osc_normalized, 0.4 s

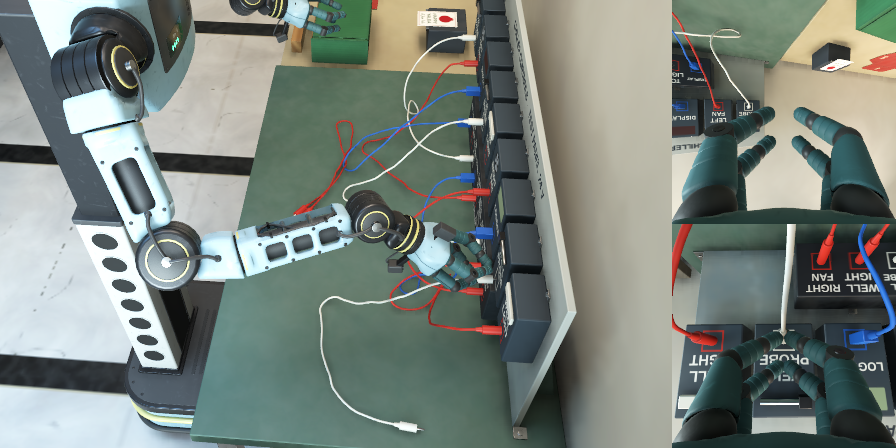R 647 -299 221, 83 0 -55, 1 100 0, 0, tips 18 -8 130, 19 8 130, -19 6 130, -19 -7 130. L 355 422 228, 87 31 -37, -34 94 1, 18, tips 18 18 131, 19 -17 131, -19 -17 131, -19 17 131. Base. Camera 466 -966 1112, -5 64 -76, 100 8 0

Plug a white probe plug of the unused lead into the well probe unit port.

[0.063, 0.005, -0.004, 0.000, 0.000, 0.000, 1.00, 0.000, 0.000, 0.000, 0.000, 0.000, 0.000, 0.000, 0.000, 0.000, 0.000, 0.000, 0.000, -0.011, 0.001, 0.003, 0.000, 0.000, 0.000, 0.66, 0.000, 0.000, 0.000, 0.000, 0.000, 0.000, 0.000, 0.000, 0.000, 0.000, 0.000, 0.000, 0.000, 0.000, 0.000]
